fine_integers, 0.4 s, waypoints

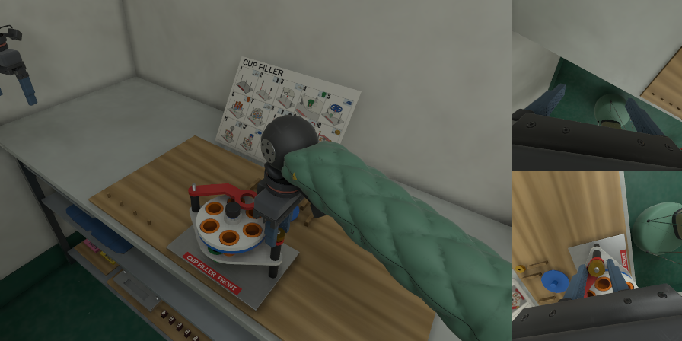R 586 -369 159, 0 0 -100, -95 30 0, 36. L 714 404 238, 0 0 -100, 0 -100 0, 110. Base. Camera 167 -450 647, 75 24 -62, 33 -94 4
58580,-36946,15908,18603,-25309,-28,3627,71381,40378,23766,-31413,4,33,11000,0,0,0

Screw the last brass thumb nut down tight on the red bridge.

58580,-36953,16888,18592,-25324,-34,3627,71368,40389,23774,-31415,3,31,11000,-1,1,3
